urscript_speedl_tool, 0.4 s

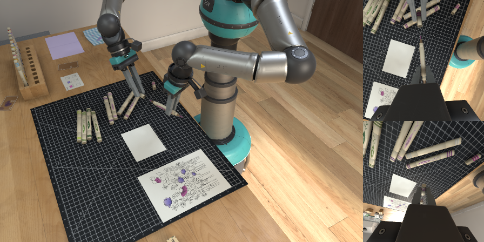R -149 639 810, 33 91 -26, 62 1 79, 12. L -40 642 723, -20 97 17, 62 -1 79, 12. Camera 733, -1 69 72, 100 1 0

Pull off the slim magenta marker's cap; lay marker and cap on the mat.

speedl(in_tool([0.037, 0.021, 0.114, 0.00, 0.00, 0.00]), a=5) # right
rq_move(255) # right
speedl(in_tool([-0.032, 0.007, 0.105, 0.00, 0.00, 0.00]), a=5) # left
rq_move(254) # left
